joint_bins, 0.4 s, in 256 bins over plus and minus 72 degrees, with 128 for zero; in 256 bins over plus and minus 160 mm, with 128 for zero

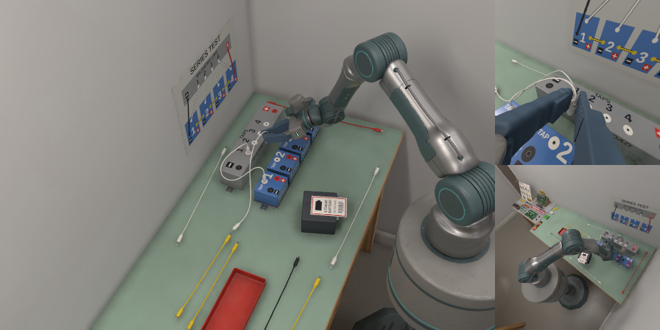R joints 28 61 95 108 53 31, 720 -147 158, 76 46 -46, 48 -87 -8, 10. Torso joints 313. Camera -12 893 1447, 41 -52 -75, -83 -56 -7

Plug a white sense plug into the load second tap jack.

129 140 92 86 139 155 0 128
